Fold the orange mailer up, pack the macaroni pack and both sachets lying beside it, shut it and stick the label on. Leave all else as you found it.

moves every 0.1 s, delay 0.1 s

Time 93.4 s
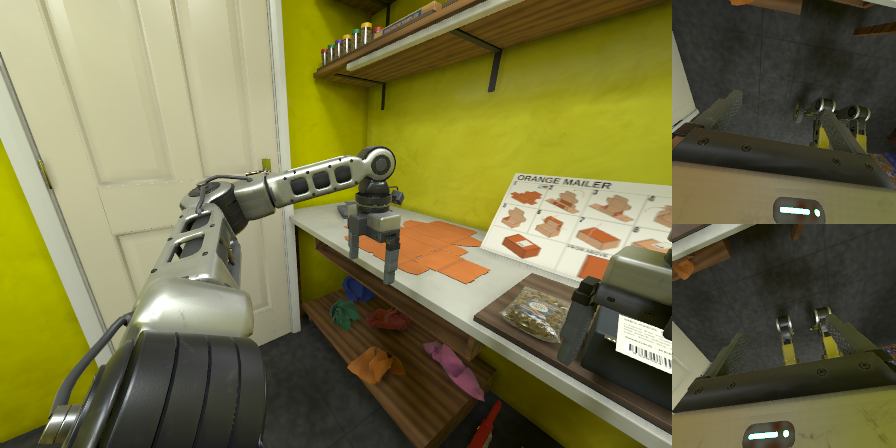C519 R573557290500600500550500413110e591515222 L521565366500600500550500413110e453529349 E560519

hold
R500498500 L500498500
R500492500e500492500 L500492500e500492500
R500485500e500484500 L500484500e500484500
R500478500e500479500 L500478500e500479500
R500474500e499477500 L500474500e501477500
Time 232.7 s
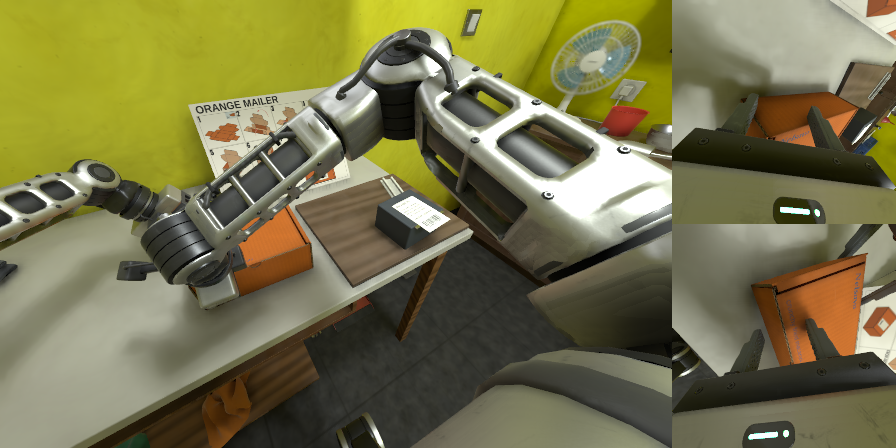C542 R451598320477587544460450577058e521519325 L428602352551582526573442538070e404544266 E474542

hold
R503478498501499500500
R509457497502499501500e515471498 L499497500
R523456503505499503500 L494480502
R536470511507498504478 L490463505500500501500
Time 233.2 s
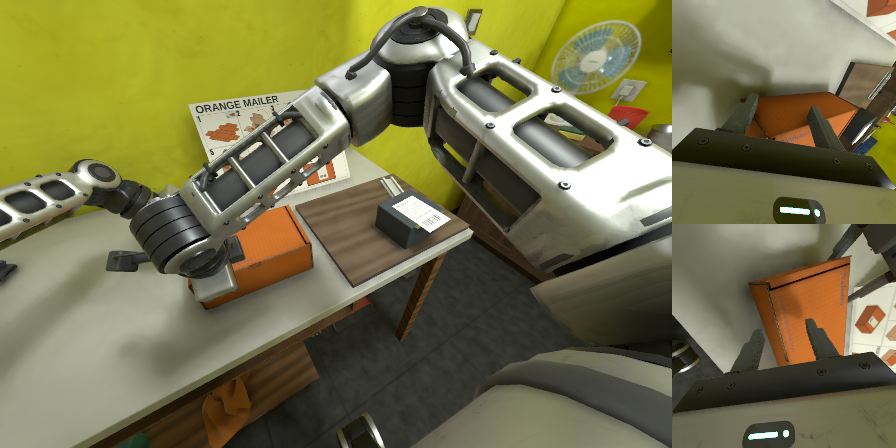C542 R452589319476586545460449576058e525513324 L429602352551582526573442538070e404543266 E474542

R544482520508498504500 L493464503499502505500
R546489526508498504500 L501474499497505510460
R546493530508498504500e557497503 L506484495496507513460e509476506
R545494533508498504500 L508489494496508515461e509477504
R543495534507499504500 L510493492497508515500e508479505
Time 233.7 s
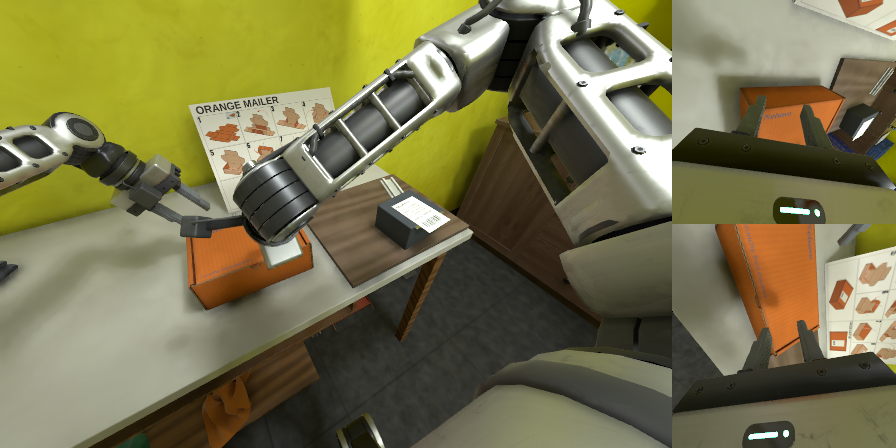C542 R474579330468576556462436566036e551507328 L427587352542588521581453535034e406533269 E474542

R543496534506499503500 L511494491497509515500
R545498532506499503500e569527488 L510496491497510514500
R547498530506499503500e572538481 L509497491497512512500
R549499527505499503500e570539470 L509499491498514509500
R550499524504499503500e565538460 L509499491498516508500
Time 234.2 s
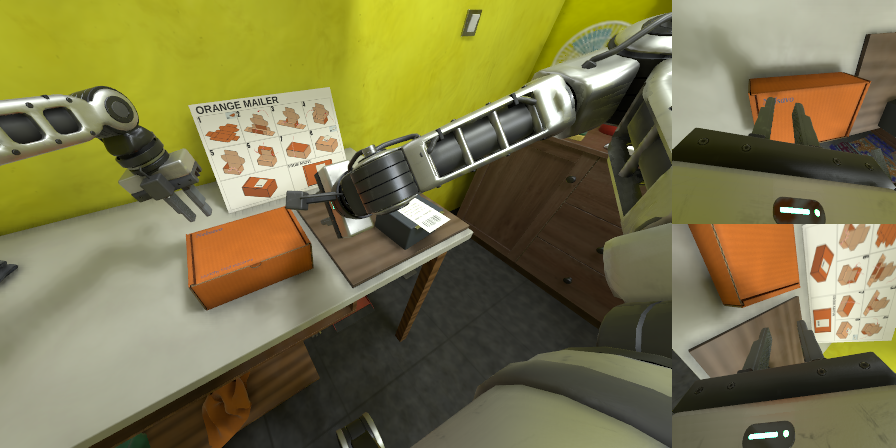C542 R498577347461567563465426557036e587517322 L432584347521597510595478521025e411524271 E474542

R552498519504499502500e561537451 L509500491498516507500
R554499515504499502500e552536444 L510501491498516507500
R555500510504499503500e544535438 L509502490499516507500
R555499506505500503500 L508501490499517507500
R556499501505500502500 L509501490498517507500
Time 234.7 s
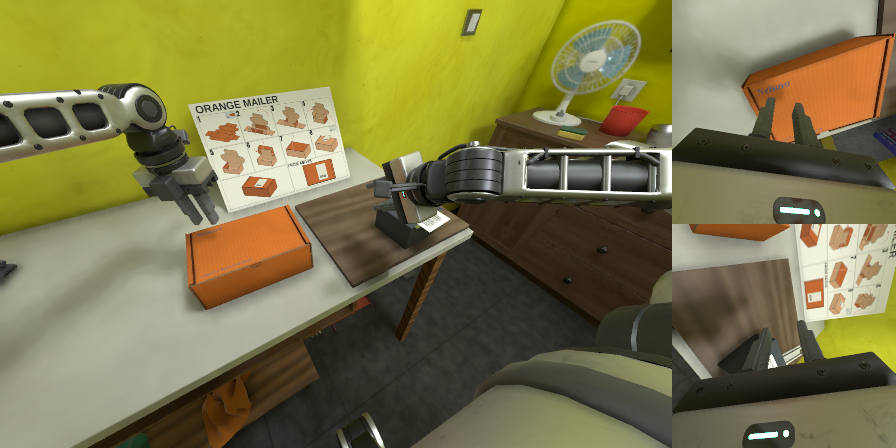C542 R526577356456561566467420551036e617537295 L437584343509600503599491492025e414520272 E474542

R556501497504499502500 L509502491498519507500
R555502493504498503500 L506501494500531504500
R553502489505498503500e505504434 L502500498500545501500e499502500
R548502484506499503500e499501438 L499500500500548500500
R542502482506499503500e495499446 L500501500500546500500
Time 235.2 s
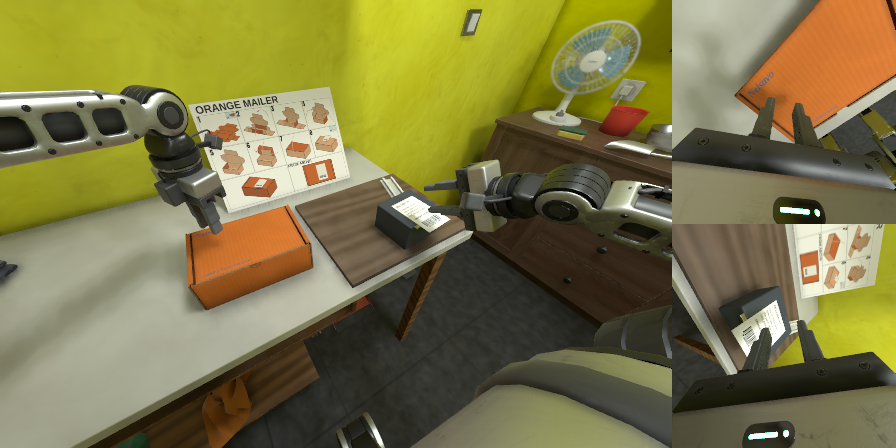C542 R555577354452552570471415544036e626545259 L440585339500600500583500444025e415520272 E474542

R527509482507498504500e494497459 L500501500500535500500
R505520485509498506500 L500500500500517500500
R493522490508498505500
R494512495
hold
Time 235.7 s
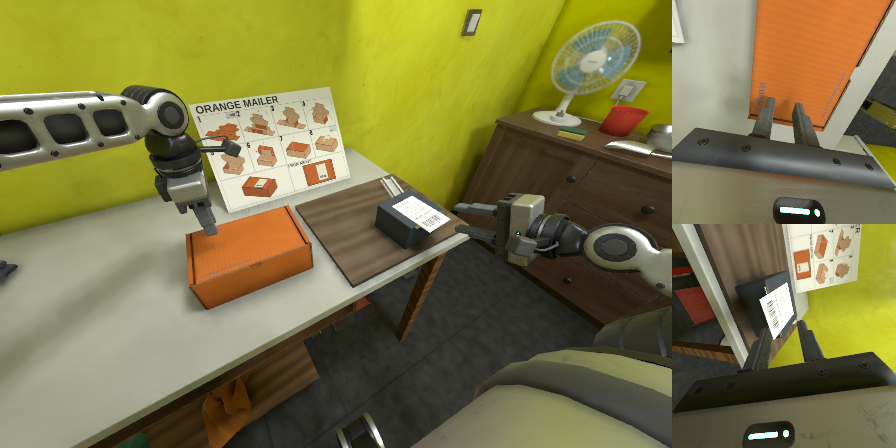C542 R565583346446538575478407531036e623549240 L440585339500600500546500411025e414521272 E474542

hold
hold
R495512510
R490522520
R488520522e508495539
